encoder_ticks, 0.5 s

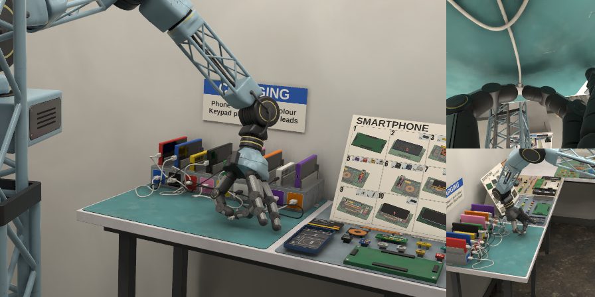R joints 15 72 -35 82 28 63 63, 538 -420 25, -44 15 -88, -47 -88 9, 5, tips 0 -16 158, 30 107 170, 0 12 160, -30 104 173. Torso joints 645. Camera -938 -542 495, 97 10 -20, 12 -99 5
2223,2864,1648,2982,2366,2769,2768,5,0,-16,158,30,107,170,0,12,160,-30,104,173,645

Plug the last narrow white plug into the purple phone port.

2227,2864,1645,2967,2355,2801,2771,0,0,-13,156,30,100,174,0,7,158,-30,110,169,645
